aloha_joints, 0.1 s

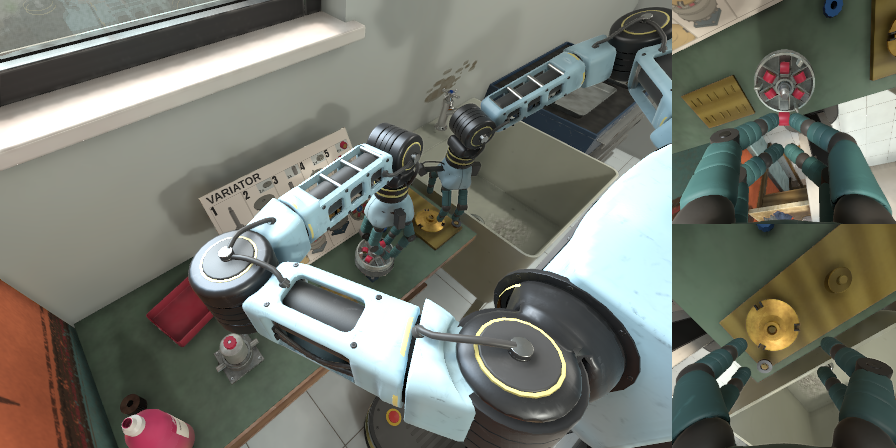R joints 103 46 -123 119 -94 65 -76, 393 -164 71, 0 0 -100, 85 -52 0, 76, tips 18 -46 131, 19 46 131, -19 46 131, -19 -46 131. L joints 78 33 -86 116 -91 96 -24, 348 75 131, -16 5 -99, -30 -95 0, 8, tips 19 12 131, 19 -12 131, -19 -8 129, -19 8 129. Torso joints 655. Base. Camera 99 391 684, 50 -38 -78, -59 -80 1
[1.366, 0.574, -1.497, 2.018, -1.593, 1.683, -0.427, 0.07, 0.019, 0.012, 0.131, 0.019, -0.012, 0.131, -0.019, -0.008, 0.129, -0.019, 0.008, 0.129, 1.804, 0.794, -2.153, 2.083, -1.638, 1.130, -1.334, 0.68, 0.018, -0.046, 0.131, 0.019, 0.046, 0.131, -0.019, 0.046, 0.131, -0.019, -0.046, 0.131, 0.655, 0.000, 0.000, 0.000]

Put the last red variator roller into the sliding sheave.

[1.363, 0.575, -1.499, 2.020, -1.596, 1.680, -0.426, 0.00, 0.019, 0.010, 0.130, 0.019, -0.009, 0.130, -0.019, -0.011, 0.130, -0.019, 0.011, 0.130, 1.804, 0.794, -2.153, 2.083, -1.638, 1.130, -1.334, 0.68, 0.018, -0.046, 0.131, 0.019, 0.047, 0.131, -0.019, 0.047, 0.131, -0.019, -0.047, 0.131, 0.655, 0.000, 0.000, 0.000]
